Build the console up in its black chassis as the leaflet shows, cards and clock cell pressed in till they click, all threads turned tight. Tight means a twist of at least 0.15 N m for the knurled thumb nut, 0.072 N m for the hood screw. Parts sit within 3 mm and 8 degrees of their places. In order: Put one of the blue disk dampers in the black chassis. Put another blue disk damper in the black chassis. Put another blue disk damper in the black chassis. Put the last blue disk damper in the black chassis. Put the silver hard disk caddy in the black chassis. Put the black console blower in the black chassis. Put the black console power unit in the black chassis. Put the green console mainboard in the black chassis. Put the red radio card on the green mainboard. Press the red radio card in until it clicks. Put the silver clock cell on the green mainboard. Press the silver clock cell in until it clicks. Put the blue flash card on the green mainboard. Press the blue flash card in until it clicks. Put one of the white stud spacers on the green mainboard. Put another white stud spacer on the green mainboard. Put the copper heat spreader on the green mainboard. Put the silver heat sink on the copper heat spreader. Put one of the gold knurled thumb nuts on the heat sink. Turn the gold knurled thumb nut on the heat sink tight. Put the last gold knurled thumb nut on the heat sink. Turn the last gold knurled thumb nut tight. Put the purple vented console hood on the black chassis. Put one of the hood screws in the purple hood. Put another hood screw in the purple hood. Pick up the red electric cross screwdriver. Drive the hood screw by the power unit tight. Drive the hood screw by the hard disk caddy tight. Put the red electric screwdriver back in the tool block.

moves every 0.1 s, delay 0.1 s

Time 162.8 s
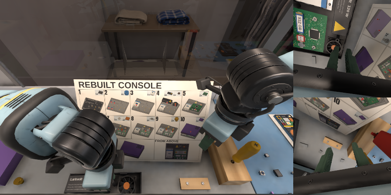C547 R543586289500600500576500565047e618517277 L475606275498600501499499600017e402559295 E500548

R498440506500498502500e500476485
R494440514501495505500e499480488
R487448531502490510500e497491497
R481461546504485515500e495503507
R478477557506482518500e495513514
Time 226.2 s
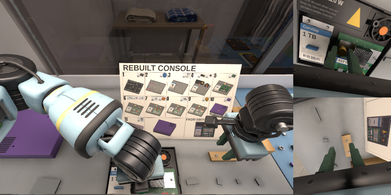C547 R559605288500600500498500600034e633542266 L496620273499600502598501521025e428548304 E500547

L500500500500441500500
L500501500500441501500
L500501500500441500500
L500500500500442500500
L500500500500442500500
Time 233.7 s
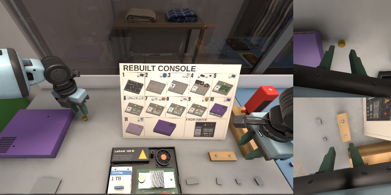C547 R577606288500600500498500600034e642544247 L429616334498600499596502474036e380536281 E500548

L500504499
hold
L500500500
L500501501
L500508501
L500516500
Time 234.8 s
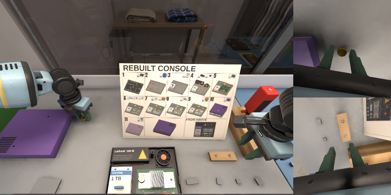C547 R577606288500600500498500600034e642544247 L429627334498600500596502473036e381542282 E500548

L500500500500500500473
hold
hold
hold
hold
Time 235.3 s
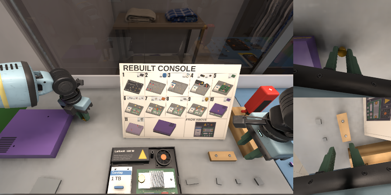C547 R577606288500600500498500600034e642544248 L429627334498600500596502473020e381542282 E500547

hold
L500492500e500493500
L501481499500499500500
L507467495500492500500
L515460490500484500500
L525469483499473500500e504483501
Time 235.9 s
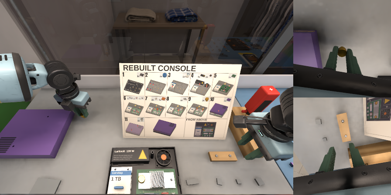C547 R577605288500600500498500600034e642544247 L430619333498600500598502478020e380538281 E500548

L534484477499463500500e510487507
L538495475500459500500e513491510
L538499475500459500500e515495512
L537499475500459500500e517495513
L537500475499459500500e519495514
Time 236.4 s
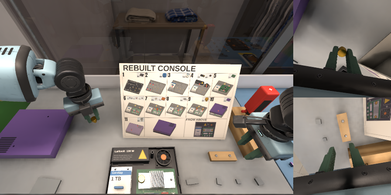C547 R577606288500600500498500600034e642544247 L450610320498600501588502548020e385531285 E500547

L537500475499459499500e523497515
L537500475500459499500e525496515
L537500475500459500500
L537499476500459500500
L538500475499459500500
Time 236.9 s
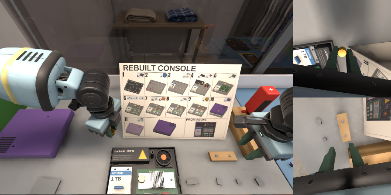C547 R577605288500600500498500600034e642544247 L470610307498600501530499595020e398529293 E500548

L538500475500459499500e535497514
L538500475500458499500e537495512
L538500474500458500500
L538500474499457500500
L538500474499457499500
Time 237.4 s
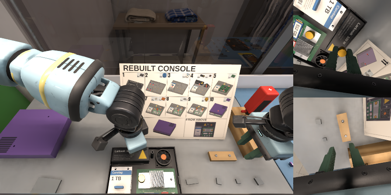C547 R577606289500600500498500600034e642544248 L491611294498600502455497589020e418528301 E500547

L539499474500457499500e544499505
L539500474500457500500e548497502
L539500474500457500500
L538499475500458500500
L531502479500466499500
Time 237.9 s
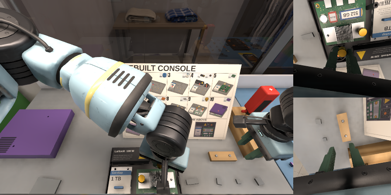C547 R577606288500600500498500600034e642544247 L512610279498600502404498530020e442528302 E500547

L521504486500477499500
L510509493500487499500
L503515497500495500500
L500514500
L500507501
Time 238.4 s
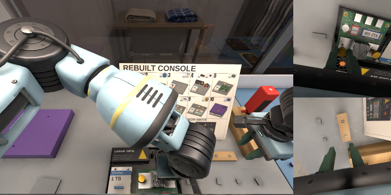C547 R577606288500600500498500600034e642544247 L520614274499600502400499499020e455531301 E500547

L500502500
hold
hold
L500502500
L499505499
L499508499
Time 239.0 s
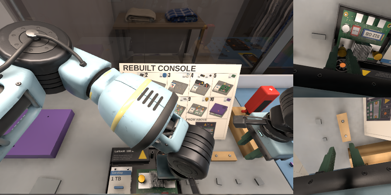C547 R577606288500600500498500600034e642544247 L520616274499600502400499500020e455532301 E500547

L500508499
L500506500
L500502500
hold
hold
L500501500500523500500e502497499
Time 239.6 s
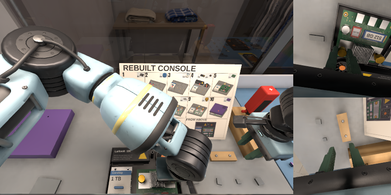C547 R577606288500600500498500600034e642544247 L520619274499600502400499500020e456534302 E500547

L500501500500546500500
L500501500500556500500
L500501500500557500500e500500500
L501501500500556500500
L501500500500556500500e500498500
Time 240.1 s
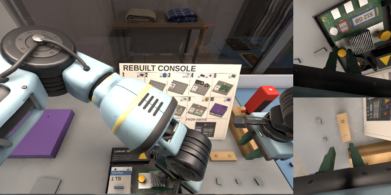C547 R577606288500600500498500600034e642544247 L520619274499600502427498568020e456534301 E500548

L501500500500557500500
L501500500500557500500
L501500500500555500500e500499500
L501500499500555500500
L501500499500556500500e500499500
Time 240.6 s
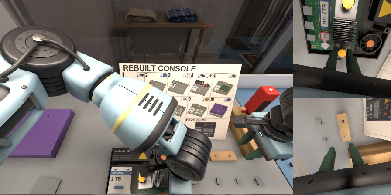C547 R577606288500600500498500600034e642544247 L520619274499600502522498598020e456534301 E500548

L501500499500556500500
L501500499500556500500e500498500
L501500499499556500500
L501500499499556500500
L500500499500556500500e500499500
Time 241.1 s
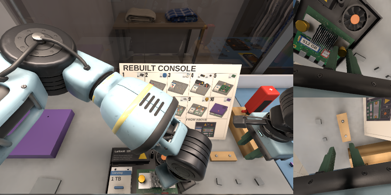C547 R577606288500600500498500600034e642544247 L520619274499600502595501530020e456533301 E500548

L500500499500556500500
L500500499500556500500e500499500
L500499499499556500500
L500499499499556500500e499498500
L500499499500556500500
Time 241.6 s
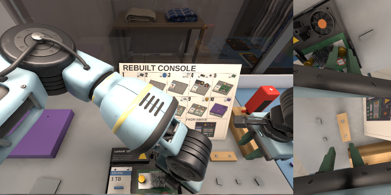C547 R577606288500600500498500600034e642544247 L520619274499600502580502441020e456533301 E500547

L500499499500556500500
L500499499500556500500e500500500
L500499499500552500500
L500498499500532500500
L500496500500512500500
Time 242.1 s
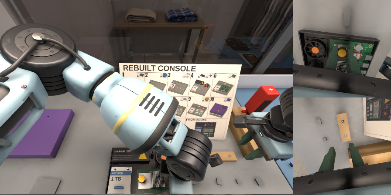C547 R577606288500600500498500600034e642544247 L520619274499600502481502402020e456533301 E500548

hold
hold
hold
L500497500500499500510
L500497500500499500505
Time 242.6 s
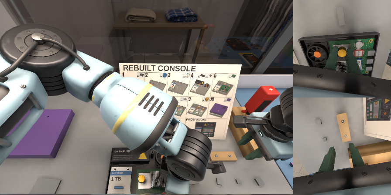C547 R577606288500600500498500600034e642544247 L520619274499600502470502405020e456533301 E500547

L499499500500496500500
L500502500500476500500e501499500
L500503500500454500500
L500502500500443500500
L500501500499442500500e502500499
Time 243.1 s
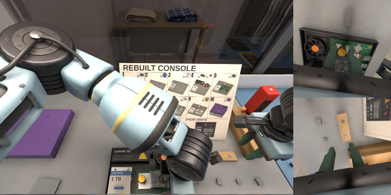C547 R577605288500600500498500600034e642544247 L520619274499600502495502400025e456533301 E500547

L500500500499442500500
L500500500500441500500
L500500500500441500500
L500500500500442500500e502499499
L500500500500442500500
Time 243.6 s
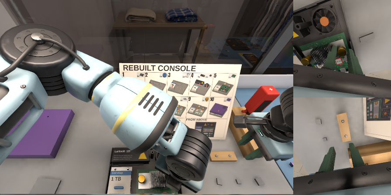C547 R577605288500600500498500600034e642544247 L520619274499600502586502449025e456533301 E500547

L500500500500442500500
L499500500500441500500e500499500
L499500500500441500500
L500500500500442500500e502498499
L501500500499442500500
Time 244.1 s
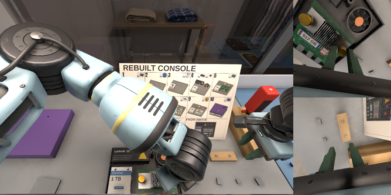C547 R577606288500600500498500600034e642544247 L520619274499600503578499562025e456533301 E500548

L500500500499441500500
L500500500500441500500e501499500
L500500500500442500500
L500500499500442500500
L500500500500441500500e500499500
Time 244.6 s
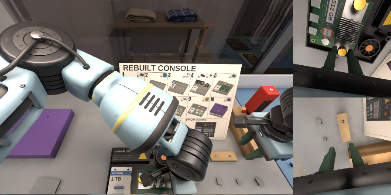C547 R577605288500600500498500600034e642544247 L520619274499600502481498598025e456533301 E500548

L500500500500441500500
L500500500500441500500e499498500
L500500500499442500500
L500500500500442500500e500499500
L500500500500441500500
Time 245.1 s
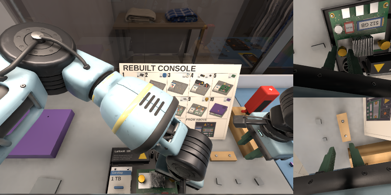C547 R577606288500600500498500600034e642544247 L520619274499600502404498528025e456533301 E500547

L500500500500441500500e500498500
L500500500500446500484
L500500500500466500500
hold
hold
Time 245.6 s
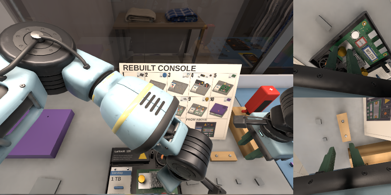C547 R577605288500600500498500600034e642543247 L520619274499600502421500439021e456532301 E500547

L500500500500504500500
L500500500500524500500
L500500500500546500500e500499500
L500500500500557500500
L500500500500558500500e500499500
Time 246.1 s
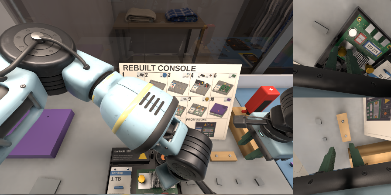C547 R577605288500600500498500600034e642544247 L520619274499600502405499468020e456533301 E500547

L500500500500558500500
L500500500500558500500e499499500
L500500500500558500500
L500500500500559500500e500499500
L500500500500559500500
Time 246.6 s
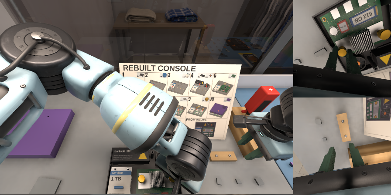C547 R577606288500600500498500600034e642544247 L520619274499600502428497569020e456533301 E500547

L501500500500558500500e500500500
L500500500500558500500
L501500500500559500500e500500500
L500500500500559500500
L500500500500558500500e500500500
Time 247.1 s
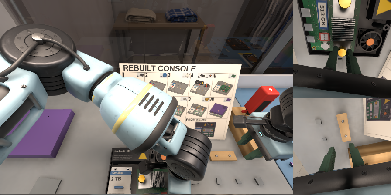C547 R577606288500600500498500600034e642544247 L520619274499600502518498598020e456533301 E500547

L500500500500558500500
L500500499500559500500e502498499
L500500499500559500500
L500500499500558500500
L500500500500558500500e500500500
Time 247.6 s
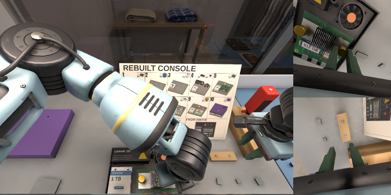C547 R577606288500600500498500600034e642543247 L520619274499600502596500529020e456533301 E500548

L500500500500559500500
L500500499500559500500e500499500
L500500499500559500500
L500501499500558500500e500499500
L500501500500558500500
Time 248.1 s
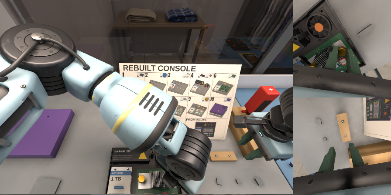C547 R577606288500600500498500600034e642544247 L520619274499600502570502428020e456533301 E500547

L500501500500559500500e500499500
L500501500500555500500
L500501500500534500500
L500501500500512500500
hold
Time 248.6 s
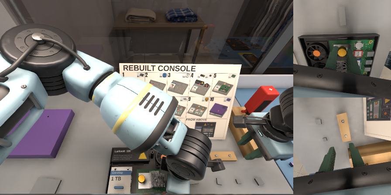C547 R577606288500600500498500600034e642544247 L520619274499600502475501403020e456533301 E500547

hold
L500501500500500500510
L500501500500500500505
hold
hold
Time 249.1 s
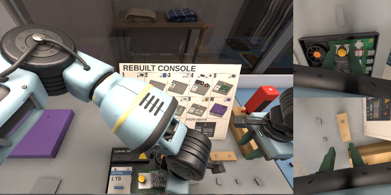C547 R577606288500600500498500600034e642544247 L520620274499600502470501405025e456534301 E500547

L500499500500495500500
L500499500500475500500
L500500500500454500500e502498499
L500500500500444500500
L500500500500442500500
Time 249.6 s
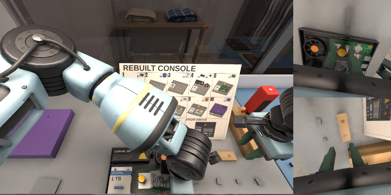C547 R577606288500600500498500600034e642544247 L520620274499600502506502400025e456533301 E500547

L500500500500441500500e500500500
L500500500500441500500
L500500500500442500500
L500500500500442500500e500500500
L500500500500442500500
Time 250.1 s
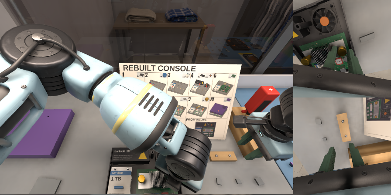C547 R577606288500600500498500600034e642544247 L520619274499600502591502459025e456534302 E500547

L500500500500441500500e502498499
L500500500500441500500
L500500500500442501500
L500500500500442500500e501500500
L500500500500442500500
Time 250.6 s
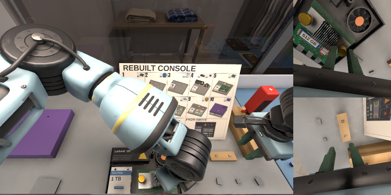C547 R577606288500600500498500600034e642544247 L520619274499600502578500562025e456534301 E500547

L500500500500441500500e500499500
L500500500500441500500
L500500500500442500500e500499500
L500500500499442500500
L500500500500442500500
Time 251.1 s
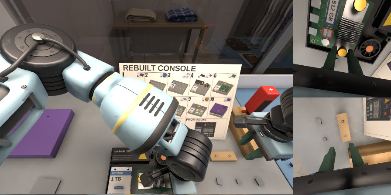C547 R577605288500600500498500600034e642544247 L520619274499600502481497598025e456533301 E500547

L500500500500441500500e499499500
L500500500500441500500
L500500500500441500500e500498500
L500501499500442500500
L500500500500442500500
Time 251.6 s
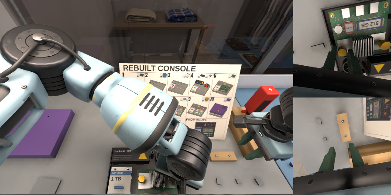C547 R577606288500600500498500600034e642544247 L520619274499600502404498528025e456533301 E500547

L500500500500442500500e499499500
L500500500500445500484
L500500500500466500500
L500500500500488500500
hold
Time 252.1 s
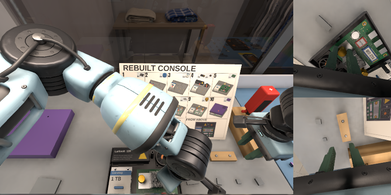C547 R577606288500600500498500600034e642544247 L520619274499600502421500439020e456533301 E500547

L500500500500504500500
L500500500500524500500
L500500500500546500500e500498500
L500500500500557500500
L500500500500558500500e500499500
